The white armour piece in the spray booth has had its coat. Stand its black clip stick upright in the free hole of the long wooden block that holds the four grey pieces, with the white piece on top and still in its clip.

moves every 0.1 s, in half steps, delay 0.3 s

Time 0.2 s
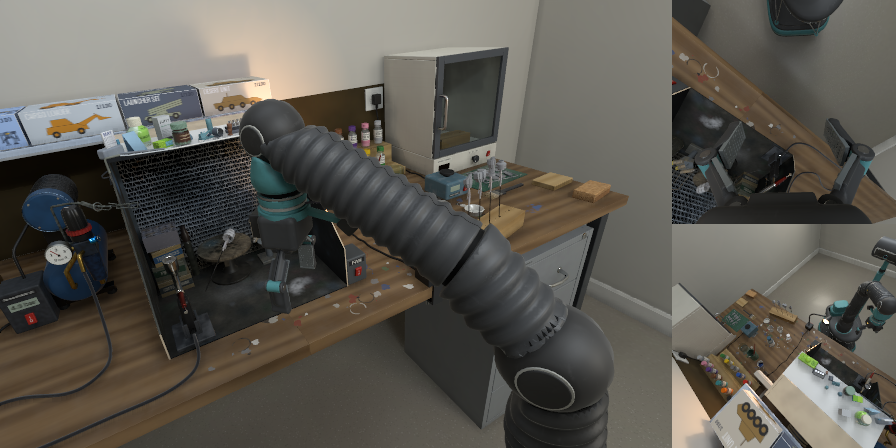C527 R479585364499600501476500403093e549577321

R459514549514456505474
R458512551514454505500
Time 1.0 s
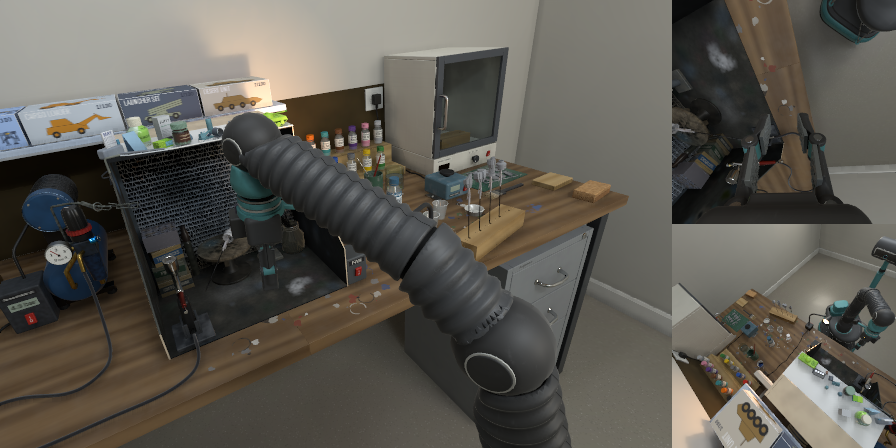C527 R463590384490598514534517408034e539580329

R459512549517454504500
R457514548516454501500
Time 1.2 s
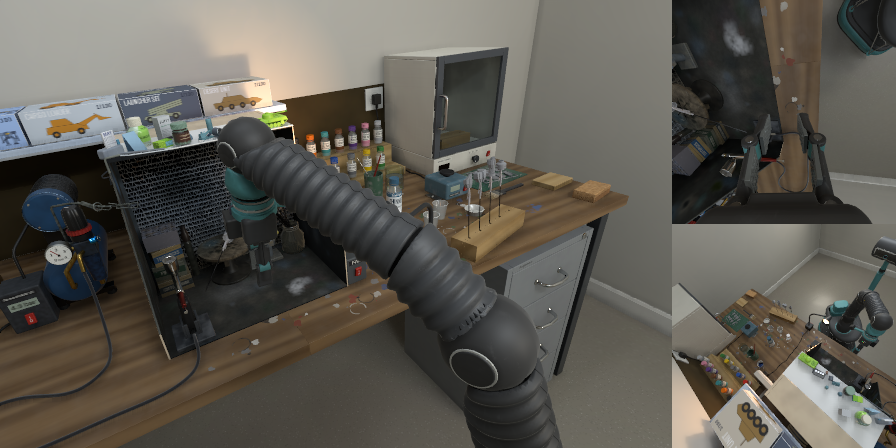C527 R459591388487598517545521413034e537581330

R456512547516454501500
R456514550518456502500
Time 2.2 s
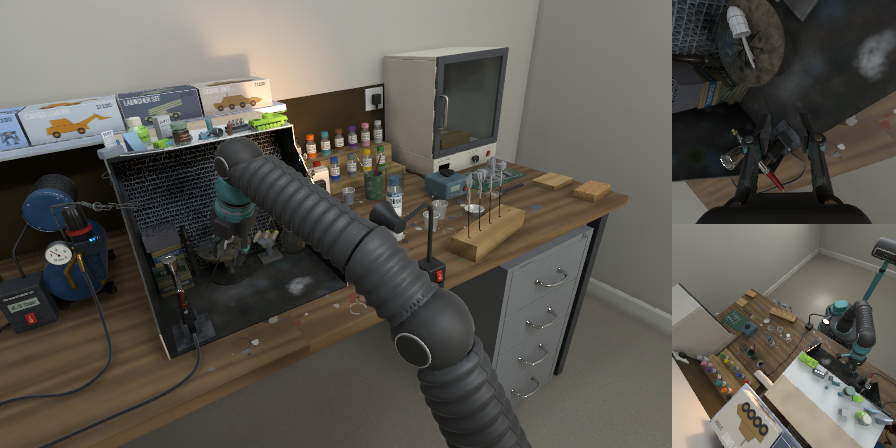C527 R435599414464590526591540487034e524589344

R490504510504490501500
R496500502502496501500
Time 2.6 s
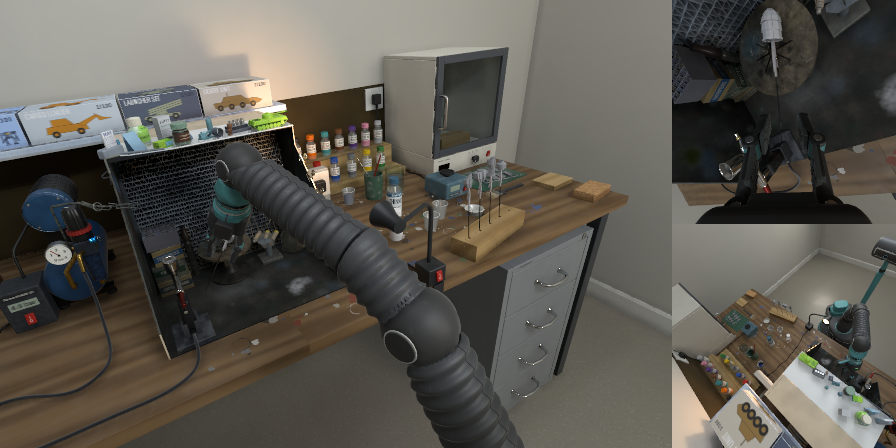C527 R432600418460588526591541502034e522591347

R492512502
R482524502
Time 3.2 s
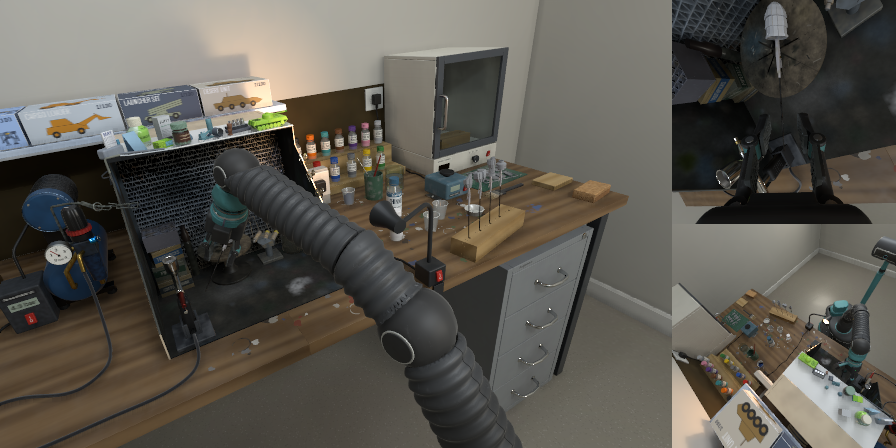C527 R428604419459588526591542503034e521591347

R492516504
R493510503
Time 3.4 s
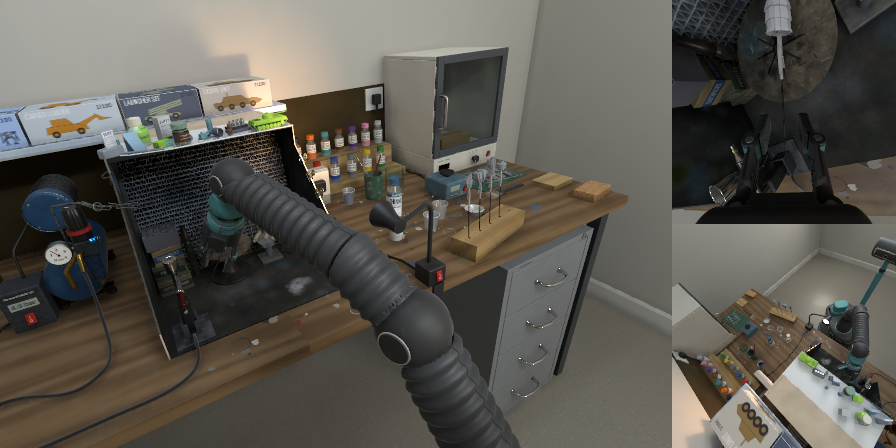C527 R426608420459588526591542503034e520592348

hold
hold
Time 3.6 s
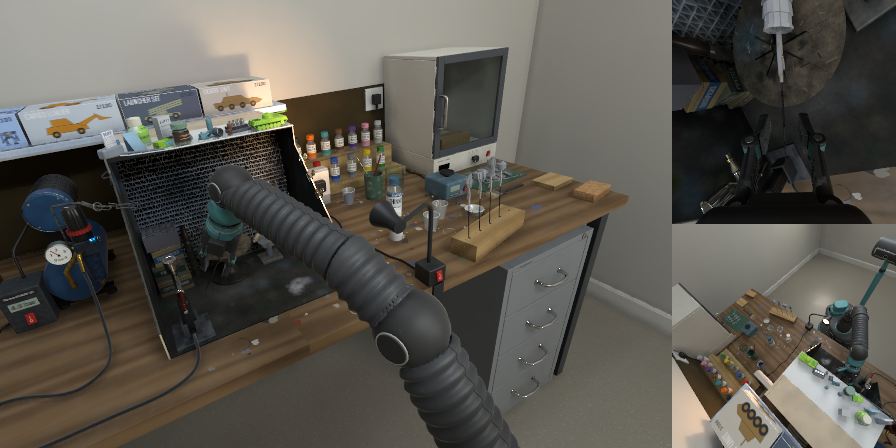C527 R425611420459588526591542502034e519593348

hold
R500500500500500500465
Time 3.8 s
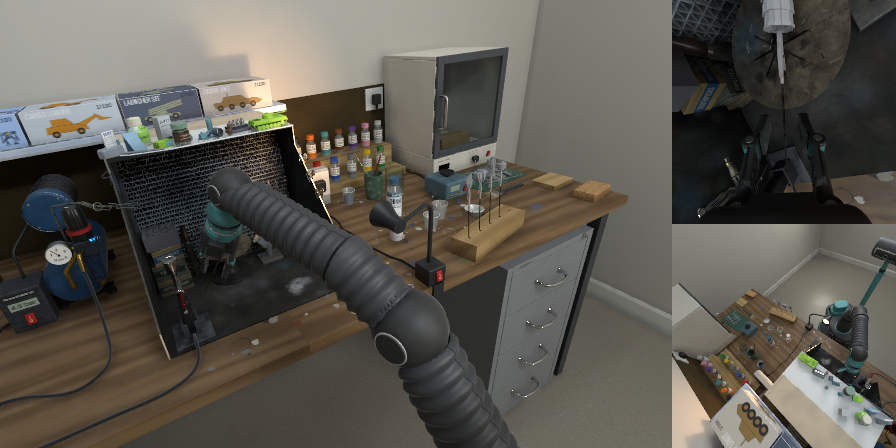C527 R425611420459588526591542502034e519593348

hold
hold
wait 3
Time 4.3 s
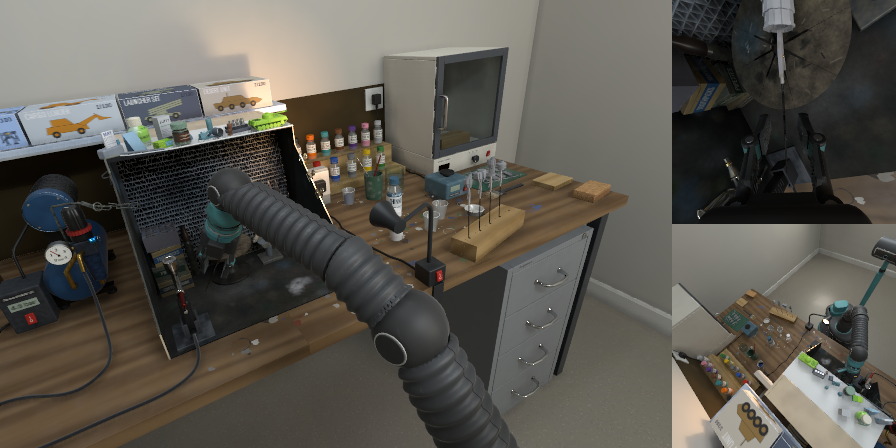C527 R424611421459588526591542502034e519593348

hold
hold
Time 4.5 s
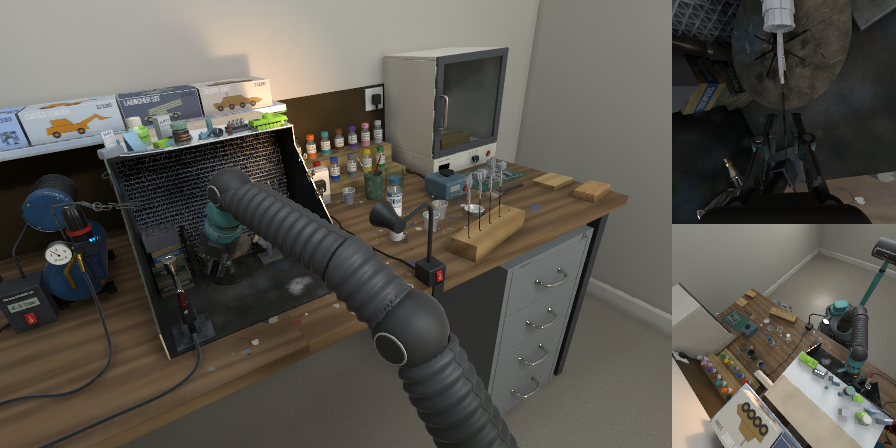C527 R424611421459588526591542502001e519593348

R500492500
R500480500
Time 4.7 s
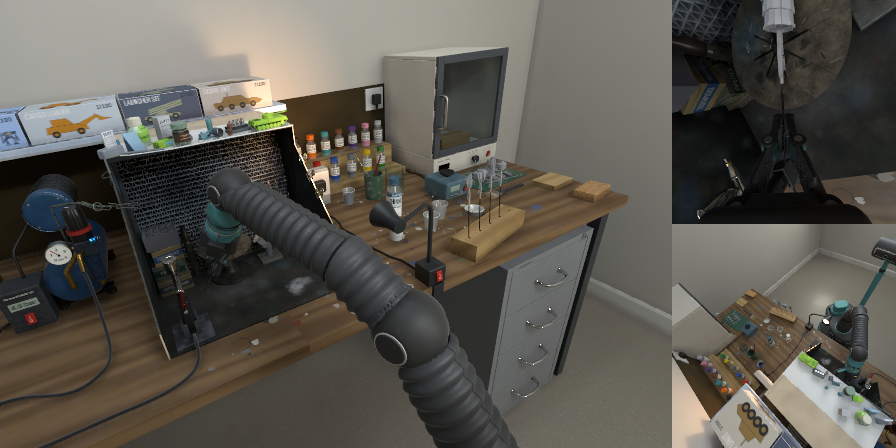C527 R424611421459588526591542502000e519593348

R506468499
R514458497
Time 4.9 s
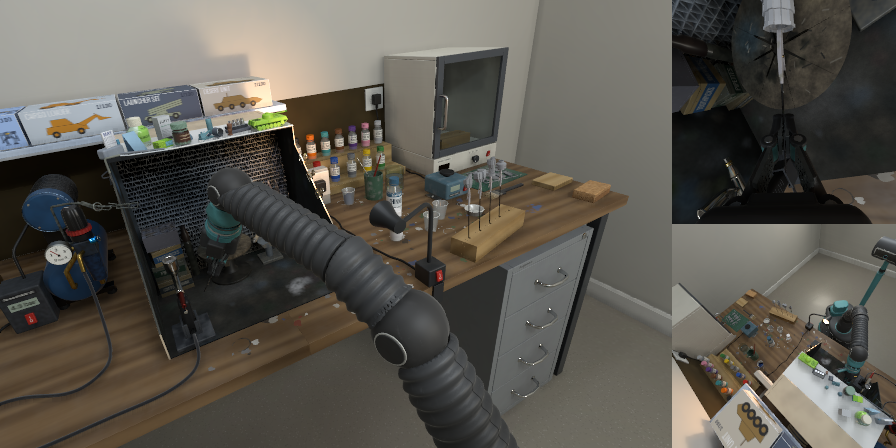C527 R424611421459588526591542503000e519593348

R518458498
R516470499
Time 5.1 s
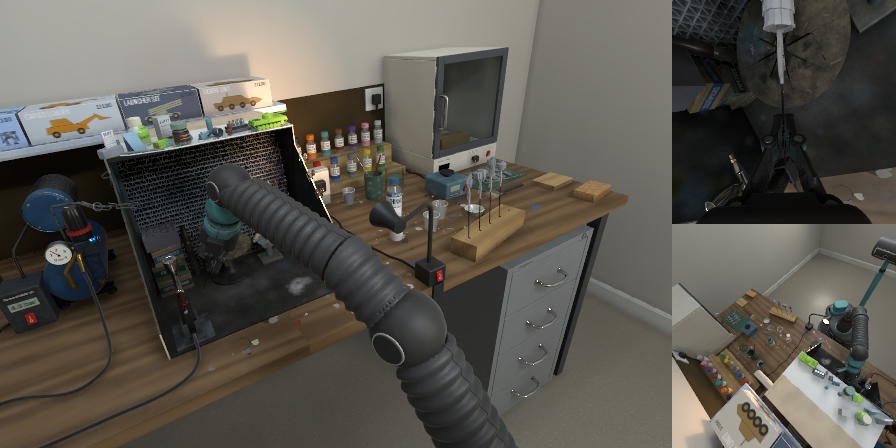C527 R425609420459588526591542503000e518593349

R508484498
hold
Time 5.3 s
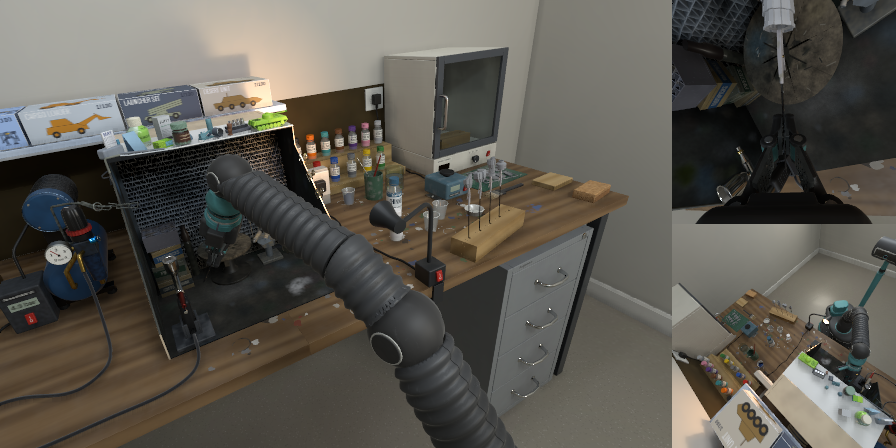C527 R427603420459587526591542503000e518594350

hold
hold
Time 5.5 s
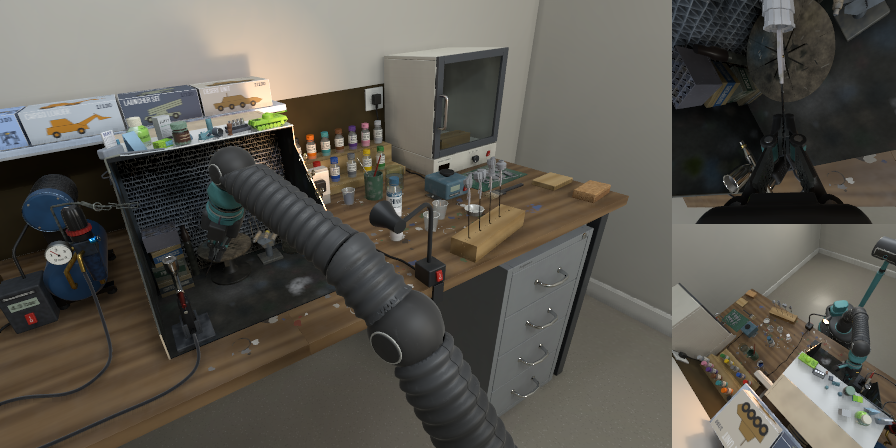C527 R428601420459588526591542502000e518594350

R518484505509502501500
R538466512519504501500
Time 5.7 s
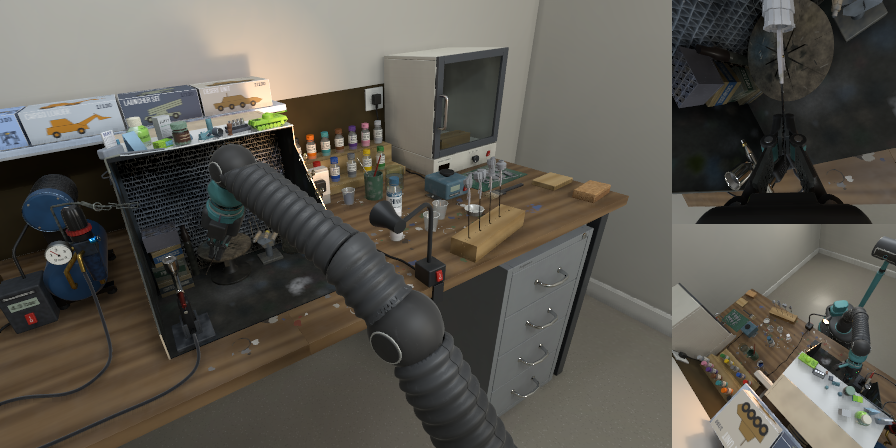C527 R428601420459588526591542502000e518594350

R560442515527508499500
R571436517533510498500
R581430519537510499500
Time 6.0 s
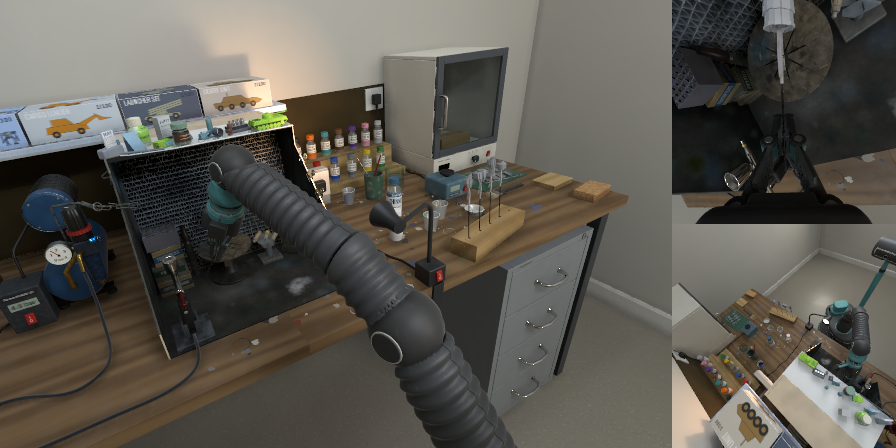C527 R430599421459586530591542503000e522591347

R585430522540510498500
R587434526538510497500
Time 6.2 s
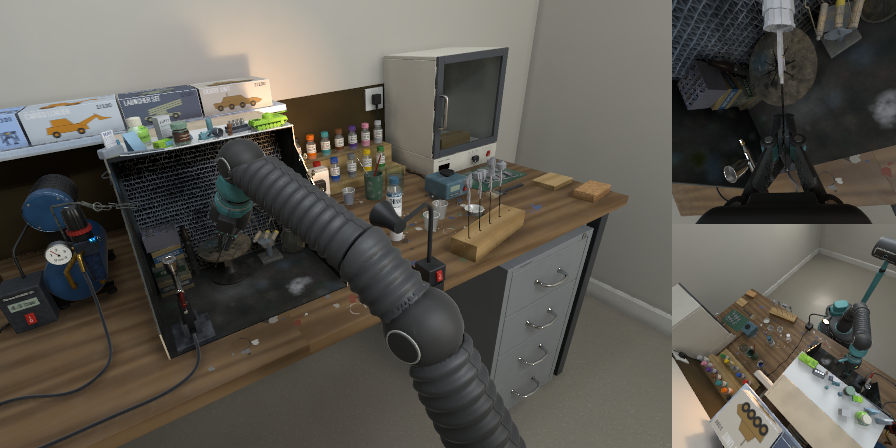C527 R437593423461583539591541505000e528587343

R588436527537510499500
R589442532537510499500
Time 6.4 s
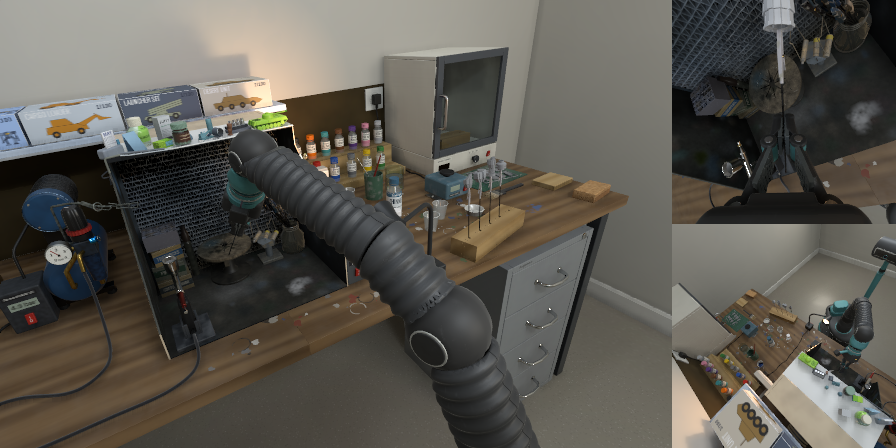C527 R446586425462577552591540507000e535583337

R593444535537512499500
R594450540536512500500
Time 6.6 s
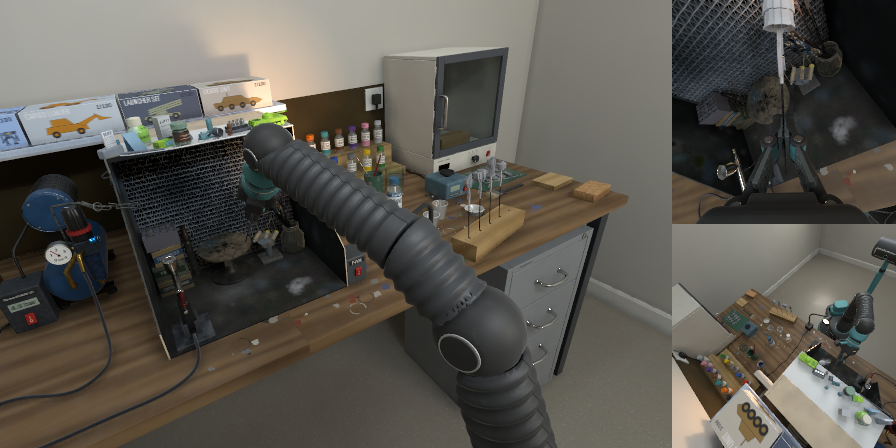C527 R455579427465569563592538510000e542580332

R596456544536512500500
R596462547534512499500
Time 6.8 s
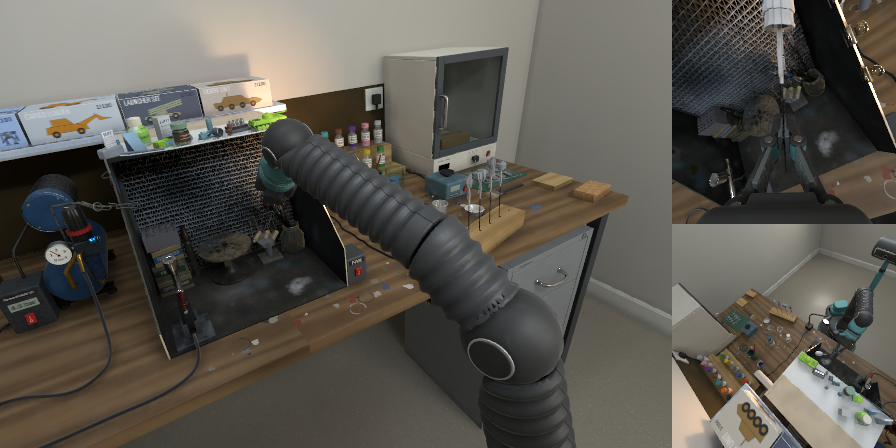C527 R464573431467560573592536512000e548578327

R598468548533512498500
R599472551533512498500
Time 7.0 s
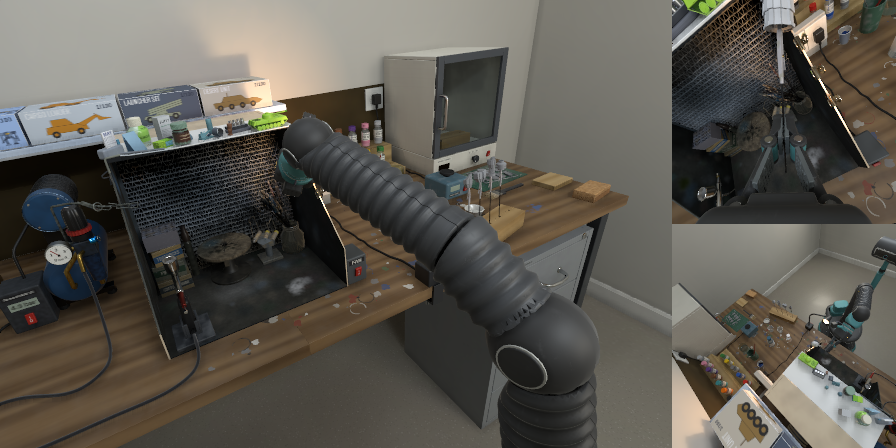C527 R474568435470550581593535512000e554577323

R599474551533512498500
R599478551531510497500
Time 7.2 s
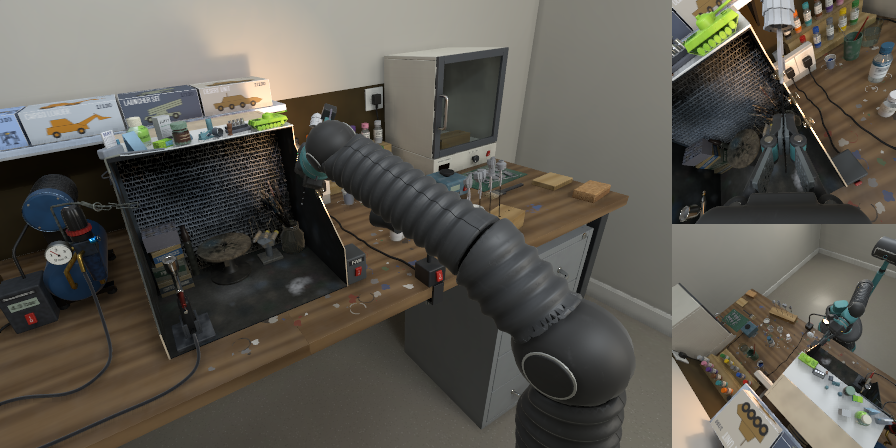C527 R484564440474540588593533513000e558576319

R599480551528510498500
R600482552528508498500
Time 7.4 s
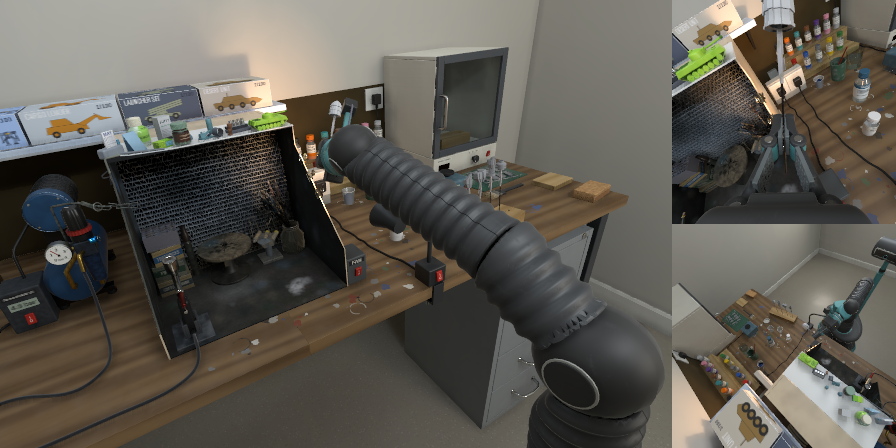C527 R492562444477532592594532513000e559576318

R600484552527508496500
R600484552524506497500
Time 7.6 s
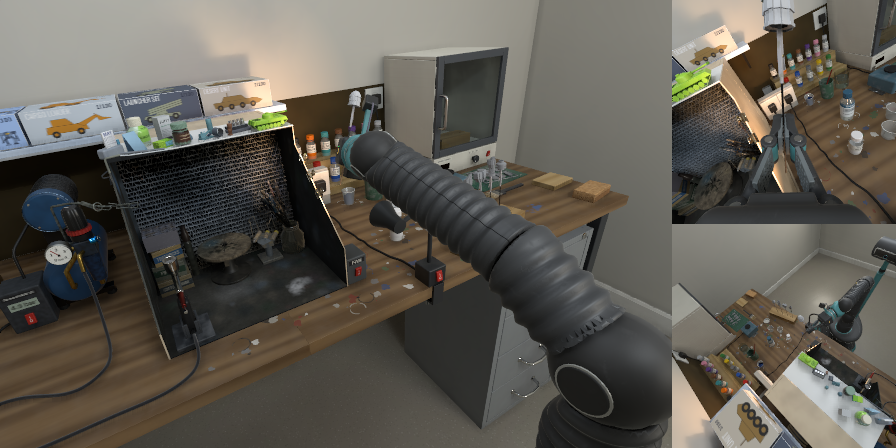C527 R505559450481519596595529513000e562576314

R600480549524504497500
R600480549524502497500
